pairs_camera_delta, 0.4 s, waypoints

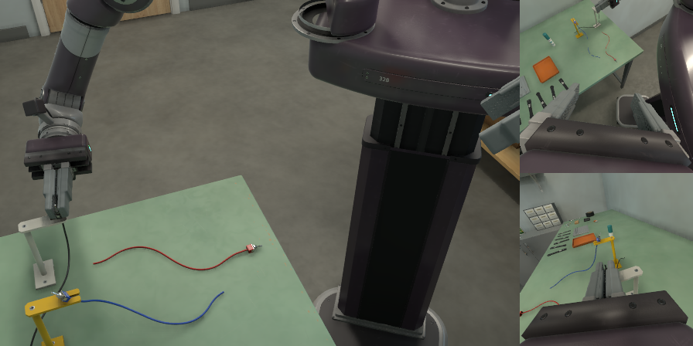R -311 52 845, 17 81 -56, -99 12 -12, 7. L 282 -62 659, -67 49 55, 35 -45 82, 94. Camera 1638, 0 -75 -66

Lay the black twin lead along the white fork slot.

R: position x=-9 y=+4 z=+0 rotation rx=+0.0 ry=+0.1 rz=+0.2 grip=-7 | L: position x=+0 y=+0 z=+0
